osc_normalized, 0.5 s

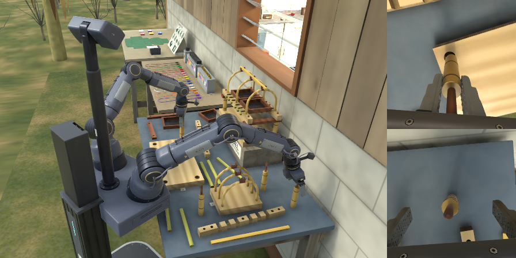R 607 -563 133, 27 -15 -95, -49 -87 0, 110. L 585 198 154, -1 0 -100, -79 -61 0, 24. Base. Camera -550 -1073 1093, 60 62 -50, 72 -69 1

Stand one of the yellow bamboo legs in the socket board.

[0.000, 0.000, 0.000, 0.000, 0.000, 0.000, -1.00, 0.007, 0.006, -0.012, 0.000, 0.000, 0.000, 0.99, 0.000, 0.000, 0.000]
